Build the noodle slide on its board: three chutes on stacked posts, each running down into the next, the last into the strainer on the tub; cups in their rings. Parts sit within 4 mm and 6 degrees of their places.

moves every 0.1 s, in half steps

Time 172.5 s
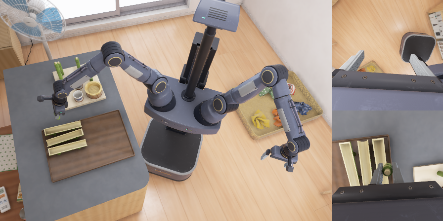C560 R389843428471595489466501594021e467743455 L669814358500600500404500529110e645730427

R496476614502512500500
R494476614502512500500
R494476612500512500500
R494476616500512500500
R496476616500512500500
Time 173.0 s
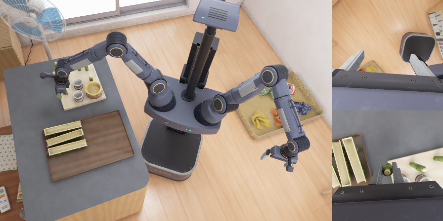C560 R387837457470595492477500597021e471739465 L669814358500600500404500529110e645730427

R494476612500510500500
R494480600500510500500
R495494576502508500500
R498510548
R499512522500502500500
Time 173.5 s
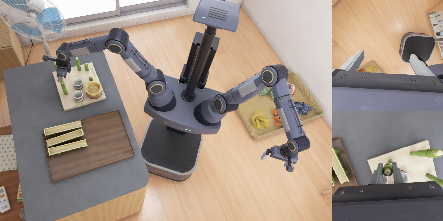C560 R386835480470595495484500599021e470740470 L669814358500600500404500529110e645730427

hold
hold
hold
R502500502
R502504502
R500508502
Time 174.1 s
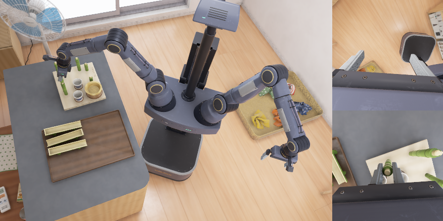C560 R386836481470595495484500599021e470740470 L669814358500600500404500529110e645730427

R500510500
R500510500
R502508502
R502508502
R500508500
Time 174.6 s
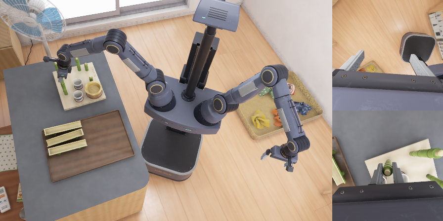C560 R386839481470595495484500599021e469741470 L669814358500600500404500529110e645730427

R500510500
R502508502
R502508502
R502510500
hold
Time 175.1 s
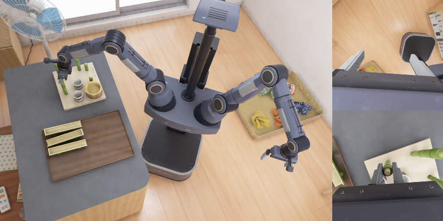C560 R386841481470595495484500599021e467742470 L669814358500600500404500529110e645730427

R502502502
hold
hold
R500500500
hold
hold
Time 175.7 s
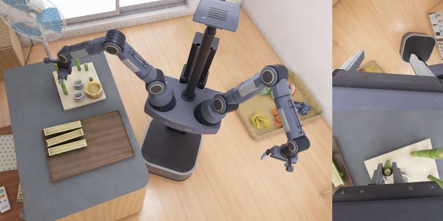C560 R386841481470595495484500599021e467742470 L669814358500600500404500529110e645730427

R502500502
hold
R500498500
hold
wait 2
R502498502500500500519
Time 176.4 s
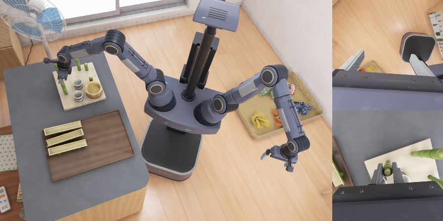C560 R385841481470595495484500599021e467742470 L669814358500600500404500529110e645730427

hold
hold
hold
hold
hold
hold
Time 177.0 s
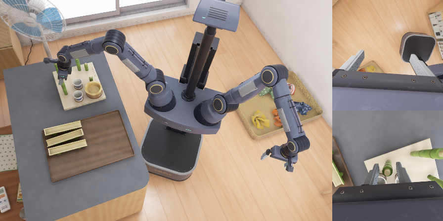C560 R386841481470595495484500599040e467742470 L669814358500600500404500529110e645730427

R502478502
R502450500
R502420498
R504404492500498500503
R511430462502496494500
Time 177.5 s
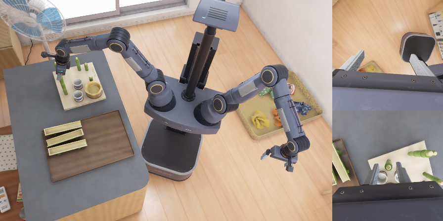C560 R386826480470595495484500599040e474738470 L669814358500600500404500529110e645730427

R518470431502494488504
R521518411502492486500
R523550409504490486500
R523568409504490486500
R523570411502490488504
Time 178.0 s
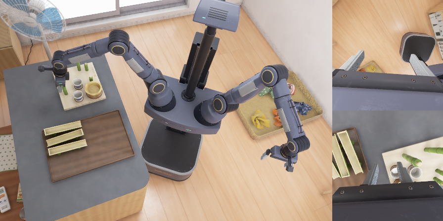C560 R391831458481598497477499597044e472739465 L669814358500600500404500529110e645730427

R523568411502492488500
R523566413502492486500
R523566413502490486500
R525570413502490488503
R523566415502492488500
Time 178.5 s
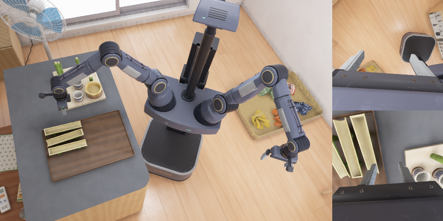C560 R397850435493600498468499595051e463747454 L669814357500600500404500529110e645730427

R521562419502492488500
R516554439502494492500
R511542466502496496500
R506524486500498498500
hold
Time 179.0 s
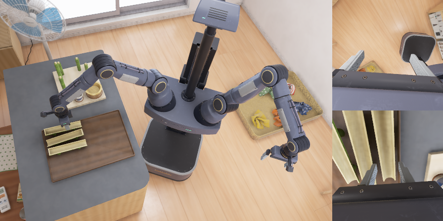C560 R400862421500600501464499593051e458756445 L669814357500600500404500529110e645730427

hold
hold
R500512502
R500526502
R500536500
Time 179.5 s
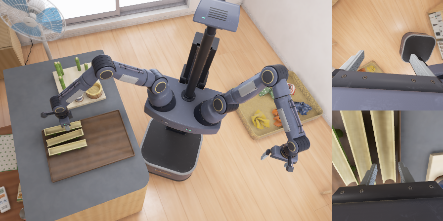C560 R400865421500600500464500593051e457757444 L669814358500600500404500529110e645730427

R500534500
R502530502
R502522502500500500460
R502514502500500500460
R500508502500500500460
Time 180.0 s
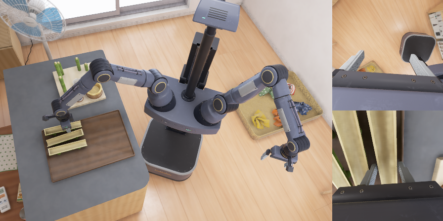C560 R400873421500600500464500593051e454761443 L669814357500600500404500529110e645730427

hold
hold
R502498500500500500460
R502498500500500500490
R500498502500500500490
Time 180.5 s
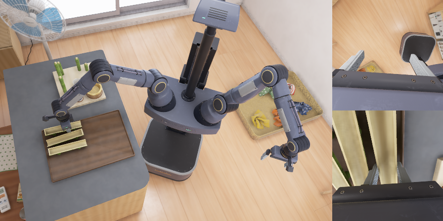C560 R400873421500600500464500593041e454762442 L669814358500600500404500529110e645730427

R500498502500500500490
hold
hold
hold
R502498502
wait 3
R502472502
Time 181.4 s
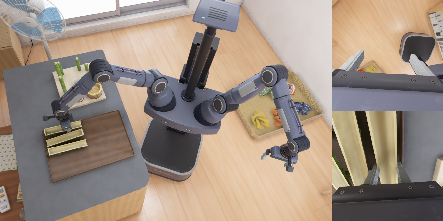C560 R400873421500600500464500593041e454762442 L669814358500600500404500529110e645730427

R502442502
R502414504498502502500
R502400508498504500500
R503390516500506500500
R507392524502510500500
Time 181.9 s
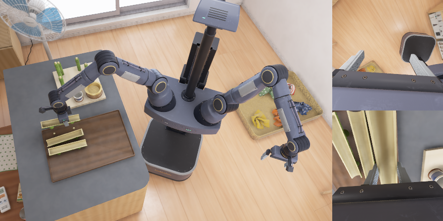C560 R401852423500600500467500594041e462750448 L669814358500600500404500529110e645730427

R509394534500516500500
R510398544500520500500
R512406556500526498500
R516416567500532498500
R517432575500536500500
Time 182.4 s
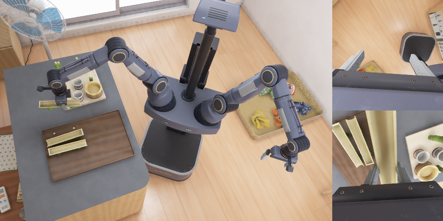C560 R403826435500600500487500599041e473739458 L669814358500600500404500529110e645730427

R519448579500538500500
R519464579500538500500
R517474579500538500500
R517482579500538500500
R517488579500536500500
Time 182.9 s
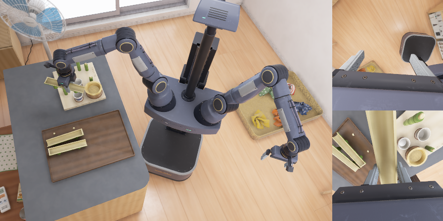C560 R407817453500600500518500598041e482733467 L669814358500600500404500529110e645730427

R519496577500536500500
R517500579500536498500
R517502577500536500500
R517502577500538500500
R519502579502538500500
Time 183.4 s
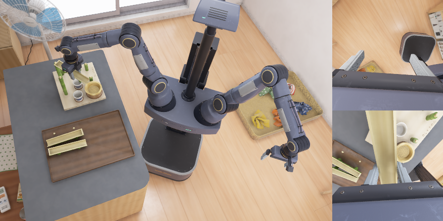C560 R413817476500600499553501585041e486731471 L669814358500600500404500529110e645730427

R517504579502538500500
R517508577500536500500
R517512577500536500500
R517520575500536500500
R516528569500534500500
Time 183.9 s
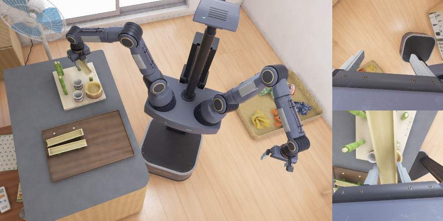C560 R417820496500600500578500562041e485732472 L669814358500600500404500529110e645730427

R514536563500530500500
R512544554502524500500
R510554544502520500500
R509560534500516500500
R505566524500512500500
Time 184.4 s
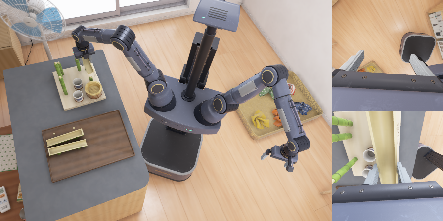C560 R420833509500600500590500544041e476736470 L669814358500600500404500529110e645730427

R503564516500508500500
R504558508
R502548504
R500528502
hold
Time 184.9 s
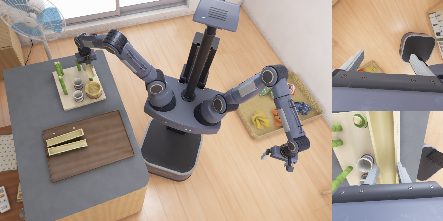C560 R420847511500600500591500540041e468742470 L669814358500600500404500529110e645730427

hold
R502498500
R502500500
R500504500
R500508500
R500510500
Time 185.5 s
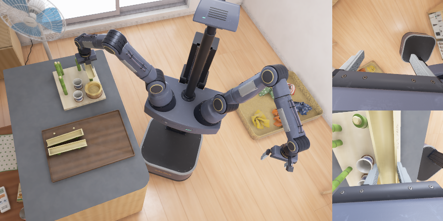C560 R420848511500600500591500540041e467742470 L669814358500600500404500529110e645730427

R502510500
R500510500
R500510502500502502500
R500510502
R502510500
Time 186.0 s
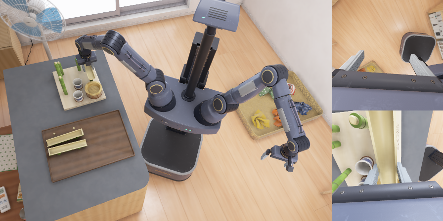C560 R420851511500600500592500540041e466743470 L669814358500600500404500529110e645730427

R502508500
R500508502
R500510502
R500510500
R502510500
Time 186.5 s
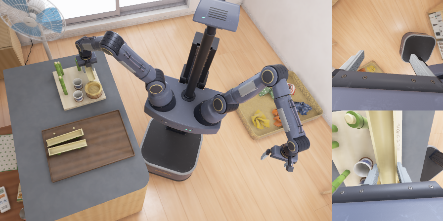C560 R420854511500600500592500540041e464745470 L669814358500600500404500529110e645730427

R502510500
R502510500
R500508500
R500506502
hold
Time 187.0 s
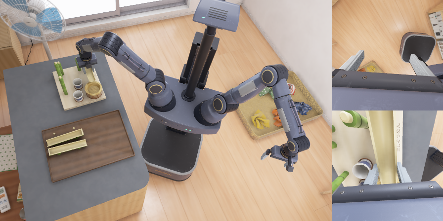C560 R420856511500600500592500540041e463746470 L669814358500600500404500529110e645730427

hold
R500500500
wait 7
R500500500500500500511
hold
hold
hold
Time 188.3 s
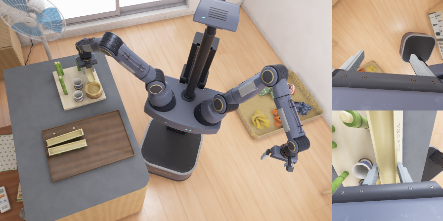C560 R420856511500600500592500540051e463746470 L669814358500600500404500529110e645730427

hold
R502498502
R502492502
R502470502
R500448494500498500500
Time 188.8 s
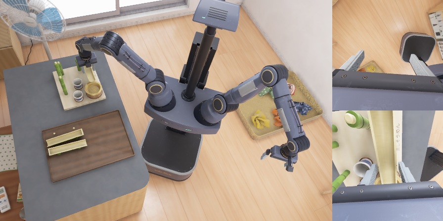C560 R420852511500600500592500540052e464745470 L669814358500600500404500529110e645730427

R499436472500488500500
R498440446500478500500
R497470420500470500500
R495500404500466500500
R494514396500462500500
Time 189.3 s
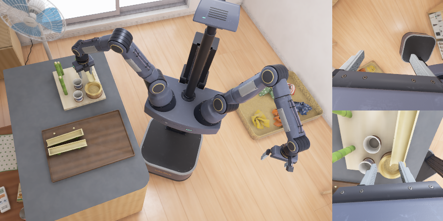C560 R419844492500600500580500561052e475737468 L669814358500600500404500529110e645730427

R494516396500462500500
R492516398500462500500
R494516398500462498500
R494516396500460500500
R494516398498462500500
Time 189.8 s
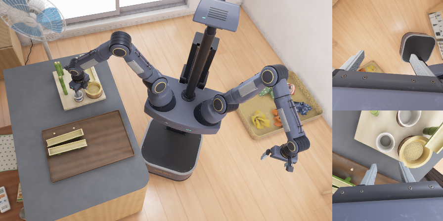C560 R417848465500600500554500584052e475737463 L669814358500600500404500529110e645730427

R494516398498462500500
R492516396500462500500
R494514396500462500500
R494514398500462500500
R494516398498460500500
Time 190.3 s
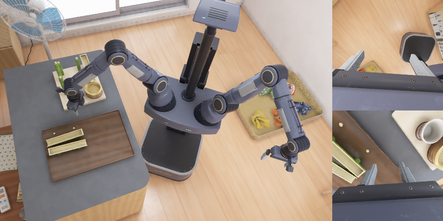C560 R415853437500600501521499598052e471741454 L669814358500600500404500529110e645730427

R492516396498460500500
R494514400498462500500
R494514396500462502500
R494516398500462502500
R494516398500462500500
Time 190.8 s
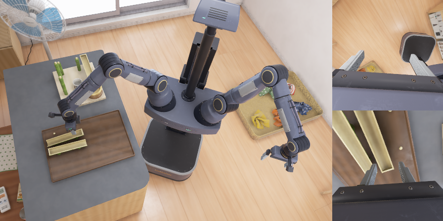C560 R413857410500600501486499599052e466748441 L669814357500600500404500529110e645730427

R493514402498464500500
R495514414498468500500
R496520436498474500500
R497522460500484500500
R498514486500494502500
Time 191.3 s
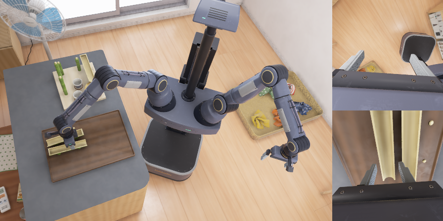C560 R411862392500600501464500593052e463758431 L669814357500600500404500529110e645730427

hold
hold
hold
R500512502
R500526502
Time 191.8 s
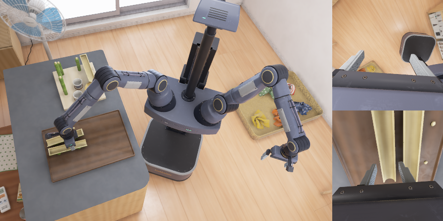C560 R411863392500600500464500593052e462758430 L669814358500600500404500529110e645730427

R500536502
R500534502
R500528502
R500522502500500500460
R500514502500500500460
